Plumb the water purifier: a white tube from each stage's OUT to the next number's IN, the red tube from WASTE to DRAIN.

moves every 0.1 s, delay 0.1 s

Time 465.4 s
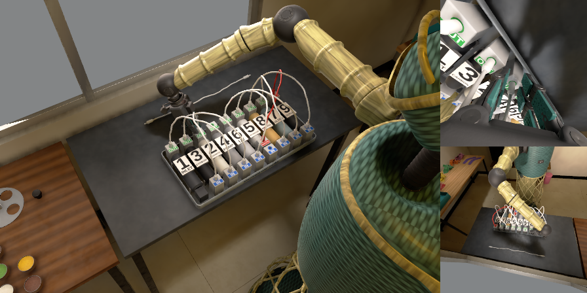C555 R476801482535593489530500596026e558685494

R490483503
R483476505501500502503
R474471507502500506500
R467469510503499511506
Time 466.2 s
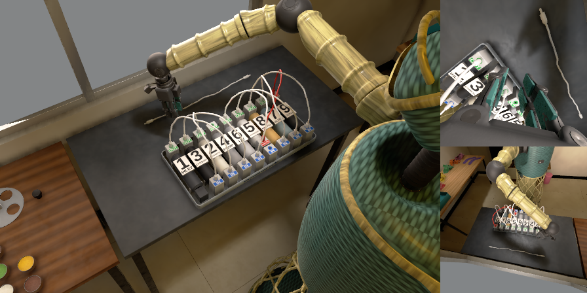C555 R455782489509600497529500596033e559675494

R466505513510500535500
R472512511509500533500
R479514508507499528500
R484514506506499523500
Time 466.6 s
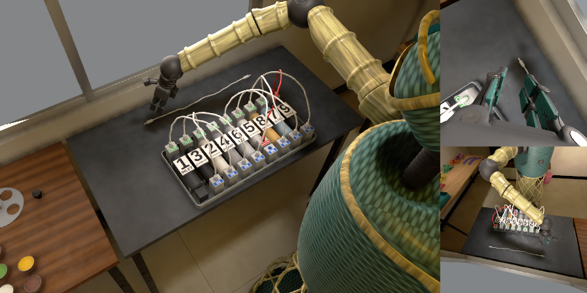C555 R440782496462592512529499596037e568675498

R485513506506498521504e509521505
R486514507505494521500
R487516508504489521500
R491518511503483519500
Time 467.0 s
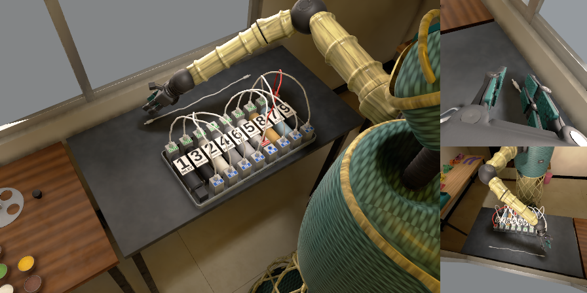C555 R433787499435574517525500597041e573684501

R494518514501477517500
R496517514500473515500
R497515512499472513503e486511494
R498513512499473511500
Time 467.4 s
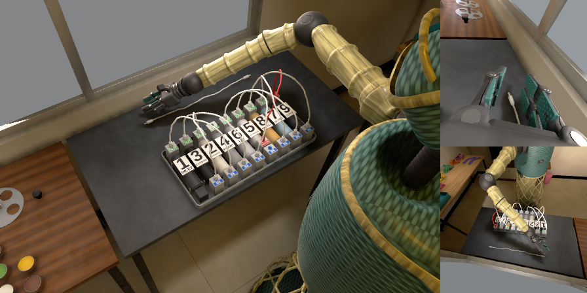C555 R429795504417555494493500600041e577696501

R499517512498475509500
R498518512497477508500
R498522508497482506500
R498520504498489504500
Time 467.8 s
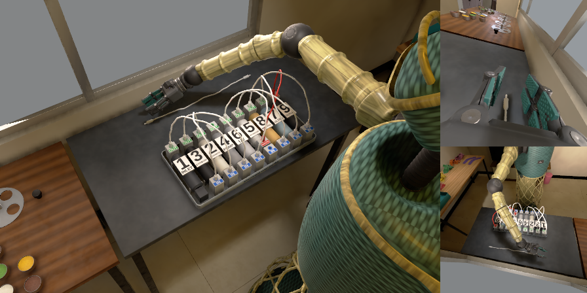C555 R429801510418542461457499590044e565706495

R500516501499495502500
R500510500
R500505500500500500500
hold
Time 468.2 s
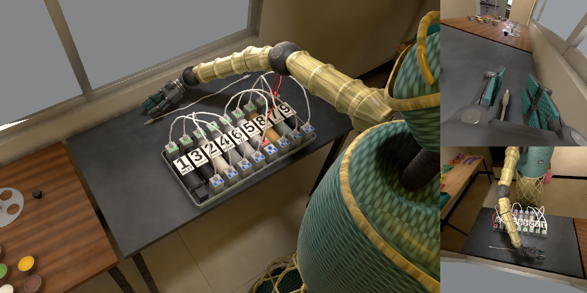C555 R428808512421538451447499585044e558717489

hold
hold
hold
hold
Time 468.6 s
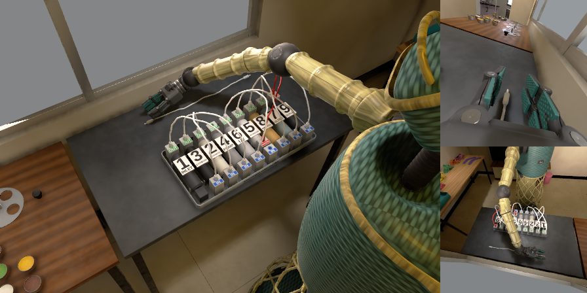C555 R428809512421538451447499585044e557718489

hold
R499507499500499500489
R499515499500499500479
R498522498
R499523499500499500500
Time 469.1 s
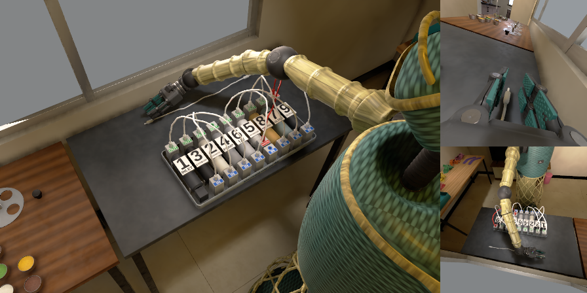C555 R428812511422538450446500584022e555721486

R499519499
R500513500
R500508499
R500504500
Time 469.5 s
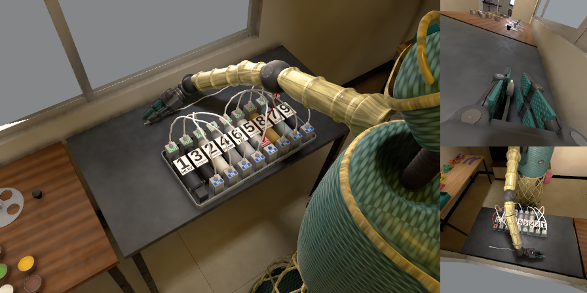C555 R428820511423538449445500584023e551730480

R500503500
hold
hold
R499503499500500499477
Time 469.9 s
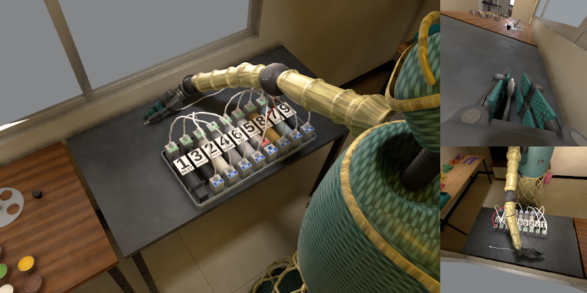C555 R428821511422538449445500584023e550732479

hold
R500503499
hold
hold
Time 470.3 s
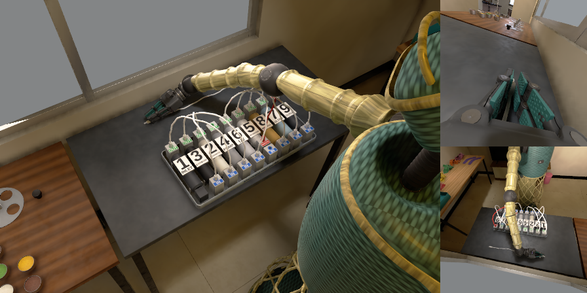C555 R427821512423538449445500584012e550732479

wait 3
R500499499
R501493499
R503483498500498500500
R508473498501495500500
R517467495501488499500
